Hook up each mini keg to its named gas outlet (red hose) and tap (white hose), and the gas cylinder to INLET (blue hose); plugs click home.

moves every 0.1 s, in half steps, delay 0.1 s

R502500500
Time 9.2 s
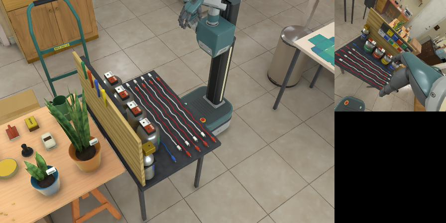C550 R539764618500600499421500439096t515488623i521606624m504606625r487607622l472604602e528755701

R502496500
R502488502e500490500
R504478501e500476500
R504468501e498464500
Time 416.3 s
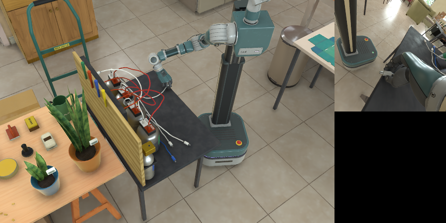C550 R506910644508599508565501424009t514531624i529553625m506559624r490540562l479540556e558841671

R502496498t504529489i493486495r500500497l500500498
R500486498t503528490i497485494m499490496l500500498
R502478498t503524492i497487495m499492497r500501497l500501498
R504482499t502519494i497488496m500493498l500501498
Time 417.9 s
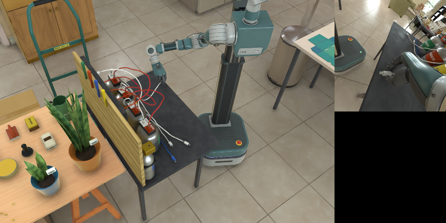C550 R495898646508600496538493408011t513531625i525555627m507560626r490543556l478542551e558839673

R464480514485536508500
R466480513487536510500
R465480511487538510500
R465478509487538510500
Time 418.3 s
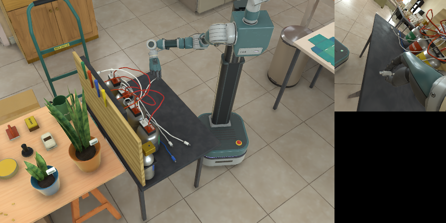C550 R488895648500599486517486402011t513531625i525555627m507560626r490543556l478542551e559840672

R467476507487536510500
R468474505487536510500
R470472503489538510500e520518483
R470470501489538510500
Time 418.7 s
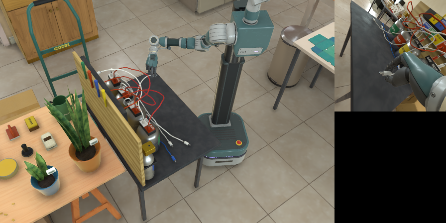C550 R479889650487597477488476404011t513531625i525555627m507560626r490543556l478542551e564843670

R471468498490538512500
R471466498490538512500
R473464496491538509500e520524475
R471464494491538509500e511536456
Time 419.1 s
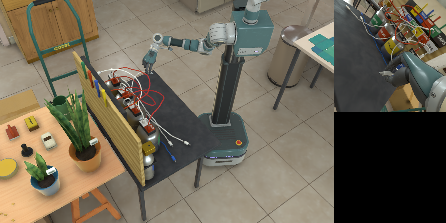C550 R473882650474594476465468412011t513531625i525555627m507560626r490543556l478542551e569847666

R469464495489538510500e503544437
R471464494489538510500e501538439
R471460494491538509500e505526453
R473460494493536507500
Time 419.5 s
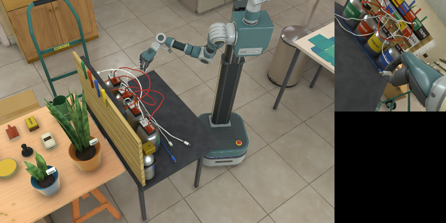C550 R465874649462590478445459428011t513531625i525555627m507560626r490543556l478542551e571855654

R483474495495522505500
hold
hold
hold
hold
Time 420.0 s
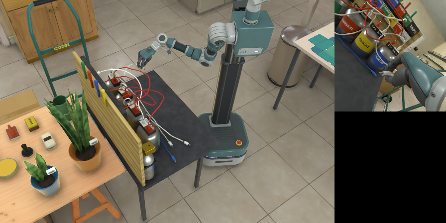C550 R463871649458588480439456434011t513531625i525555627m507560626r490543556l478542551e571856652

hold
Ri497490496
hold
R502498498500502500500
hold
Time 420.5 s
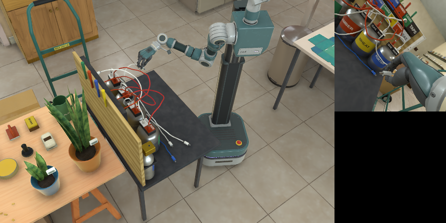C550 R463871649458588480438456435011t513531625i525555626m507560626r490543556l478542551e571856652

hold
hold
hold
R489480496497514505500e489516465
R478462489493530507500e485526440
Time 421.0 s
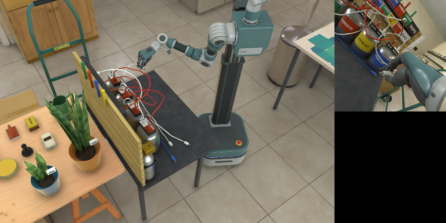C550 R462870649456588481436455437011t513531625i525555626m507560626r490543556l478542551e571857650

R473450482489538508500t503520494m499491496e487524439
R473446482489538506500t503519494i497491497m499492496e488516449
R475446480489538506500e484514448
R478444473489538506500t503518494e481514440
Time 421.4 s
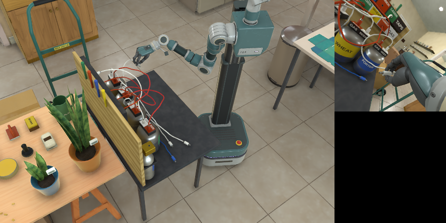C550 R456859646448585487424448461011t513532625i524556627m506560625r490543556l478542551e568861638

R479442469487536506500e476514433
R481440467487534506500e468510426
R482440462486534504500e461506417
R485438458486534502500e455500406
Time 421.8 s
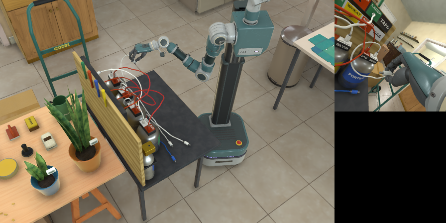C550 R451847639443582493419443486011t513532625i524556627m506560625r490543556l478542551e563864622

R487434453484534502500
R489432451484536502500t503519494i497488495
R492434447484534502500t504521493i497486495m500491496
R493436442484534500500t504523492m500490496
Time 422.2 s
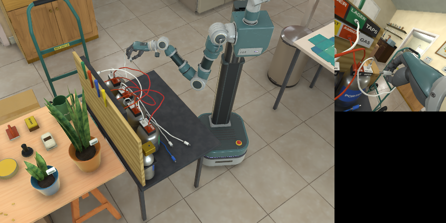C550 R449835631441581497420441511011t513532625i524556627m506560625r490543556l478542551e555862606

R497440440484532498500t504524491i496485494m499489495
R500444435485530496500
R504452433485528492500
R508456430484528490500
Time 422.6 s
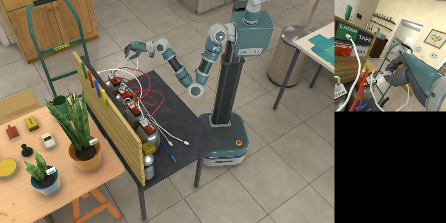C550 R448823615443582500424447538011t513532625i524556627m505560625r490543556l478542551e547850576

R507460426482528489500
R509464424481528485500
R509468426481528481500
R507474428481526479500
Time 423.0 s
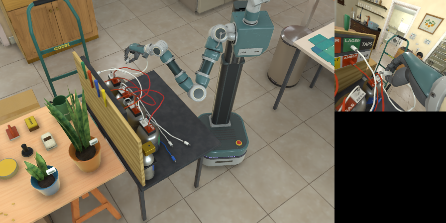C550 R450816599452588500429462559010t513532625i524556627m505560625r490543556l478542551e547835557

R506478430479526479500
R506484434476524477500e487436457
R505488439476522477500
R503492441476522477500
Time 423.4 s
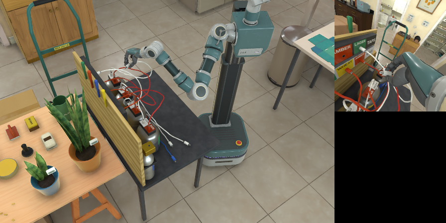C550 R451813585464593493436481574010t513532625i524556627m505560625r490543556l478542551e546824548

R503498443474520478500
R504502445472520478500
R500506447471520480500
R496510450471520480500
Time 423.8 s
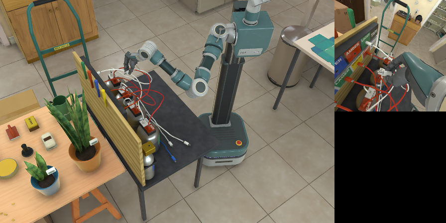C550 R451813571479595478449508586010t513532625i524556627m505560625r490543556l478542551e543809541

R491518455471520482500
R485524458471522484500
R479532455476526487500
R477534453482528489500
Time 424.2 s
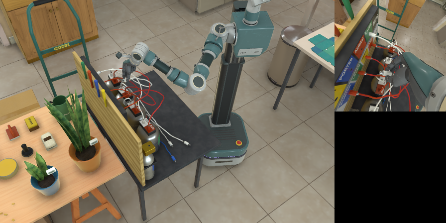C550 R449818560485592463466531589010t513532625i524556627m505560625r490543556l478542551e540801540

R483522470491520493500
hold
Rt504521493i497486495m500491496
R505498503t503518495i498488496m501492497
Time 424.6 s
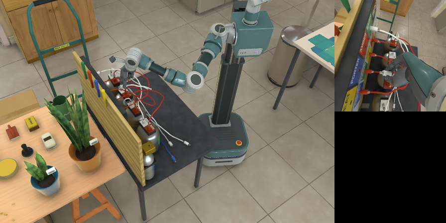C550 R446821556484591461475535590011t513532625i524556627m505560625r490543556l478542551e538799540

hold
hold
R501498504
R501498506
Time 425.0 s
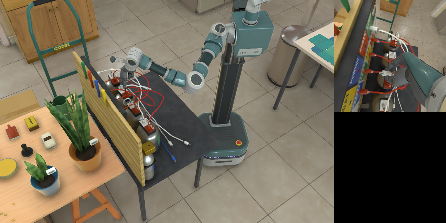C550 R446821556484591461475535590011t513531625i525555627m507560625r490543556l478542551e538799540

hold
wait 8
R505496503
hold
hold
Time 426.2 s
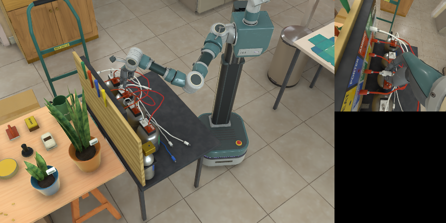C550 R446821556484591461475535590011t513531625i525555627m507560625r490543556l478542551e538799540

hold
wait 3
R482496489506500489500
R462494477515500478500
R451494473516502473500t504520493
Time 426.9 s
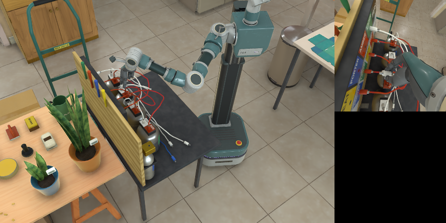C550 R444820554489592464476533591011t513531625i525555627m507560626r490543556l478542551e532795543

R456496476514502476500t504522493i496487495m499491496
R467496481510502484500t504524491i496486494m499490495
R476496486505500493500t504525491m499489495
R488496490
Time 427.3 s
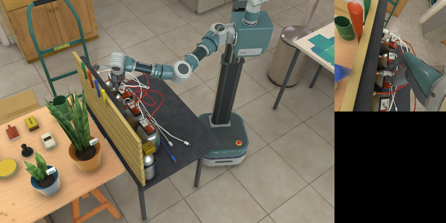C550 R436820550502596472482527595011t513532625i525555627m506560625r490543556l478542551e521788550

hold
R502498502t504522493i496487495m499490496
Rt503519494i496489496m499492497
hold
